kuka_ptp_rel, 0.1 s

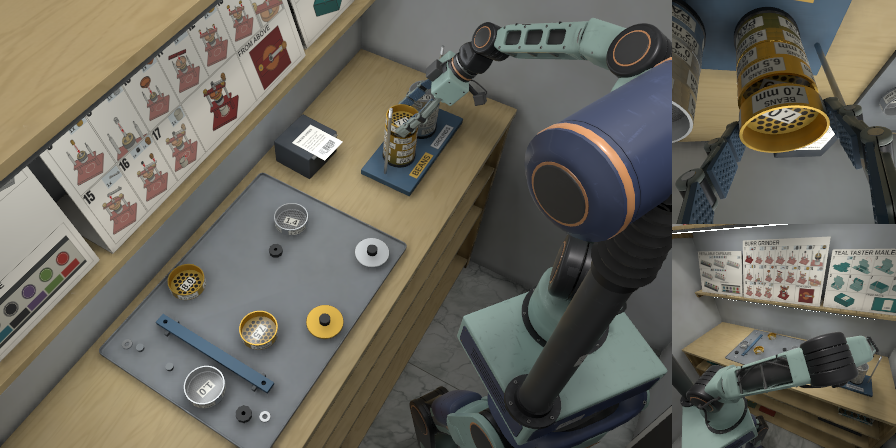R joints 45 58 50 87 -9 38 -71, 651 7 161, 27 51 -82, -88 48 0, 79. Torso joints 386. Base. Camera -323 571 1252, 55 -22 -81, -37 -93 0

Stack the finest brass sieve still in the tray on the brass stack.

PTP_REL {A1 0.08, A2 0.21, A3 -0.10, A4 0.26, A5 -0.09, A6 -0.38, A7 -0.15}
GRIP(72.7)
